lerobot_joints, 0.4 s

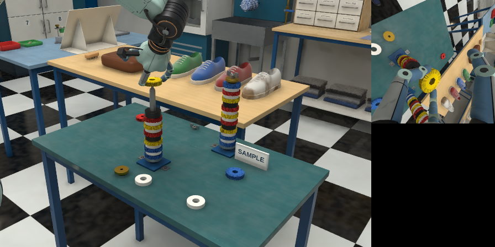R joints 38 29 91 44 77 -90, 464 -175 290, 21 62 -75, 79 35 51, 88, tips 0 -13 147, 71 41 147, -53 31 147. Torso joints 279. Base. Camera -248 -930 612, 70 58 -41, 65 -76 2
{"j1.pos": 38.5, "j2.pos": 28.6, "j3.pos": 91.1, "j4.pos": 44.4, "j5.pos": 76.5, "j6.pos": -90.4, "grip.pos": 62, "thumb_x.pos": 0.0, "thumb_y.pos": -13.0, "thumb_z.pos": 147.1, "index_x.pos": 70.7, "index_y.pos": 41.1, "index_z.pos": 146.5, "middle_x.pos": -52.9, "middle_y.pos": 30.9, "middle_z.pos": 147.2, "t1.pos": 278.9, "forward.pos": 0.0, "left.pos": 0.0, "turn_left.pos": 0.0}

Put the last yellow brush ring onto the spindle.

{"j1.pos": 38.4, "j2.pos": 30.5, "j3.pos": 92.8, "j4.pos": 45.4, "j5.pos": 73.5, "j6.pos": -93.5, "grip.pos": 52, "thumb_x.pos": 0.0, "thumb_y.pos": -8.4, "thumb_z.pos": 145.2, "index_x.pos": 70.5, "index_y.pos": 40.4, "index_z.pos": 146.4, "middle_x.pos": -44.6, "middle_y.pos": 24.5, "middle_z.pos": 147.7, "t1.pos": 278.9, "forward.pos": 0.1, "left.pos": -0.2, "turn_left.pos": 0.0}
